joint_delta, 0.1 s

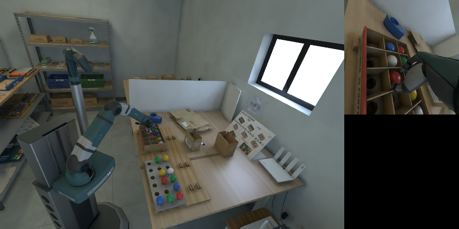R joints -79 41 92 10 -8, 170 637 849, 8 -1 -100, 8 100 -1, 28, tips 17 18 124, 16 75 126, 6 45 62. Torso joints 559. Base. Camera 692 -426 1761, -27 82 -51, 93 37 10

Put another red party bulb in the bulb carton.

R503478505517499505t499496500i500503500m500500501 B500500500
